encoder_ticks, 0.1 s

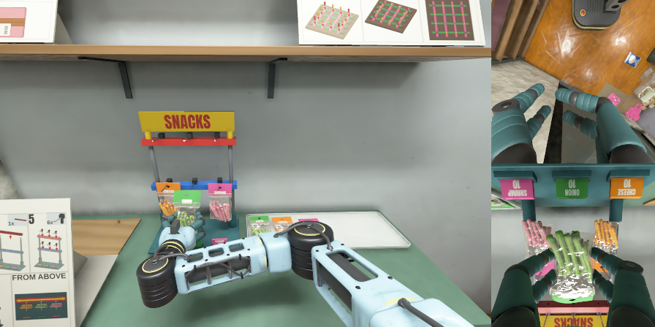R joints 69 28 -85 101 -6 -103 5, 615 -173 150, 83 -52 -21, 53 85 0, 44, tips 18 -30 131, 19 30 131, -19 30 131, -19 -30 131. L joints 82 103 -61 104 98 -115 2, 301 523 207, -10 -1 -100, -100 1 10, 18, tips 19 -15 116, 19 -49 131, -19 -43 131, -19 -7 118. Torso joints 633. Base. Head -34 24. Camera 130 -50 547, 76 -51 -41, -56 -83 0
2838,2369,1079,3192,1978,875,2100,44,18,-30,131,19,30,131,-19,30,131,-19,-30,131,2983,3222,1352,3232,3164,734,2075,18,19,-15,116,19,-49,131,-19,-43,131,-19,-7,118,633,0,0,2048,1661,2322

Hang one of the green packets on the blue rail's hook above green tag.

2838,2369,1079,3193,1978,876,2100,40,18,-28,131,19,29,131,-19,29,131,-19,-28,131,2983,3222,1352,3232,3164,734,2075,18,19,-14,116,19,-48,132,-19,-43,132,-19,-7,118,633,0,0,2048,1662,2322
